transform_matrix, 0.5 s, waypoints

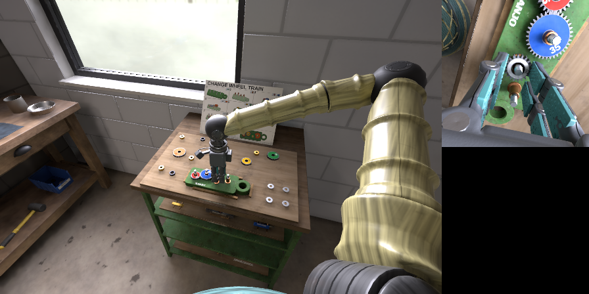R 595 -298 80, 0 0 -100, 80 -60 0, 30. Base. Head -29 40. Camera 125 -43 675, 67 -38 -64, -49 -87 0
matrix: 0.600 0.800 -0.003 0.595 0.800 -0.600 -0.001 -0.298 -0.003 -0.002 -1.000 0.080; gripper: 0.030
base: 0.000 0.000 0.000
head: -0.513 0.695

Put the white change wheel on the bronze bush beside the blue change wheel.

matrix: 0.601 0.800 -0.002 0.595 0.800 -0.601 -0.001 -0.299 -0.002 -0.001 -1.000 0.058; gripper: 0.000
base: 0.000 0.000 -0.001
head: -0.512 0.694
